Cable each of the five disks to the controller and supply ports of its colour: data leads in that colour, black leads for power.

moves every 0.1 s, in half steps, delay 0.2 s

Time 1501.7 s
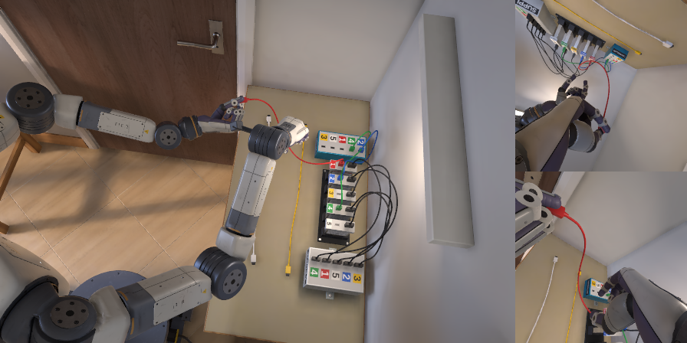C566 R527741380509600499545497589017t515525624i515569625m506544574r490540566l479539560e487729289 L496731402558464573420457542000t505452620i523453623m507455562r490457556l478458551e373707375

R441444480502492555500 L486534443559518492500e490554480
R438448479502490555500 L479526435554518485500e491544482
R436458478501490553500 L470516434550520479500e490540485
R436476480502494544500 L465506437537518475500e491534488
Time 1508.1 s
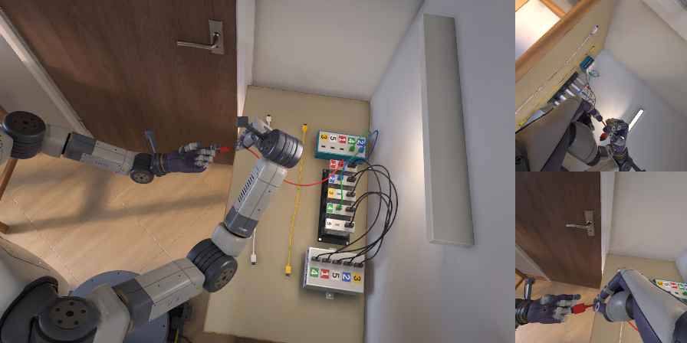C566 R496734372443582497524520595000t514540625i519549625m507545563r490543556l478542551e482733292 L473744377562422492425443466030t515484624i515422625m507457574r490460566l479461559e354730373

L494498502549466515500t500495500i500505500
L494498502549466515500t500496500i500503500
L494496502549466515500t500496500
L497496499547468516500t500500499i500501500
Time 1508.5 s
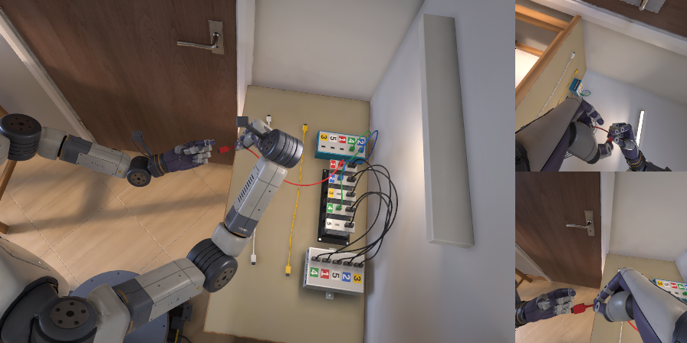C566 R496734372443582497524520595000t514540625i519549625m507545563r490543556l478542551e482733292 L472745377573434483442454432020t515478625i515430625m507457574r490460566l479461559e351733372

L502494499542470514500t500495499i501506499m500500499r500500499
L506492498537474513500t500499500i500502500m499500500r499500500
L509490496530480510500t501493499i501507498m500500499r500500499l500500499
L516488496520486507500t501488497i502511497m500500497r500500497l500500498
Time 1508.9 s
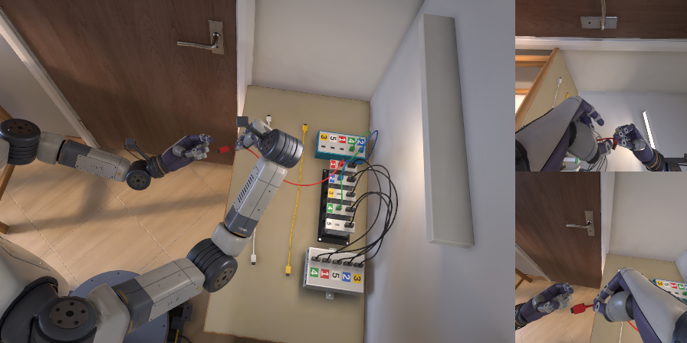C566 R496734372443582497524520595000t514540625i519549625m507545563r490543556l478542551e482733292 L473744377582447481462473411014t515474624i516435625m506457573r490460566l479461559e351735370

L514492497511492502500t500500501i500497500m500500501r500500501l500500501
L507494497i499493502r500500501l500500501
Lt499507502
hold
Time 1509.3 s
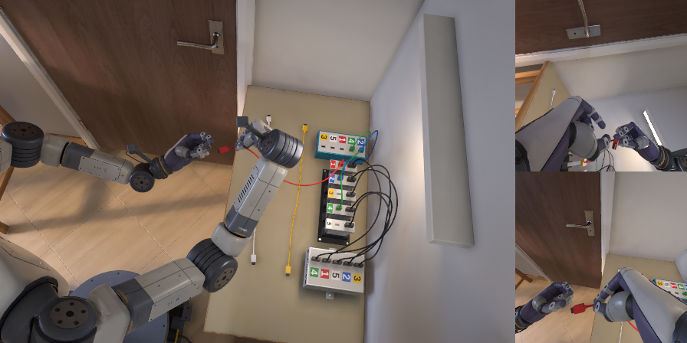C566 R496734372443582497524520595000t514540625i519549625m507545563r490543556l478542551e482733292 L475742376585451481469481407010t515471624i516435625m506457574r490460566l479461559e353736369

hold
L500500496492498501500
L501500491482498503500
L501498485471496503500e495510493
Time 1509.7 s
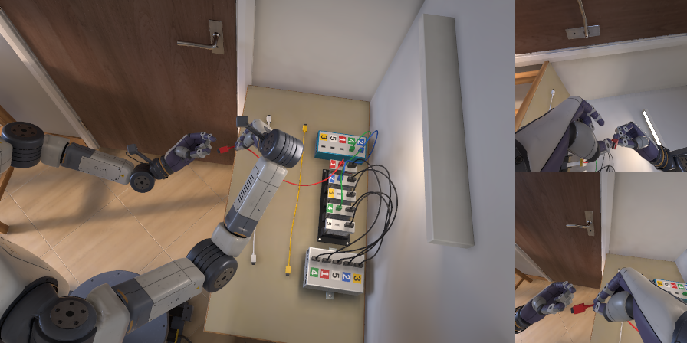C566 R496734372443582497524520595000t514540625i519549625m507545563r490543556l478542551e482733292 L475742376585451482469480407014t515474625i516433626m506457574r490460566l479461559e353736369

L499498481462494502500e495512491
L501496476451492502500
L502496473445492502500
L504494473443492503500
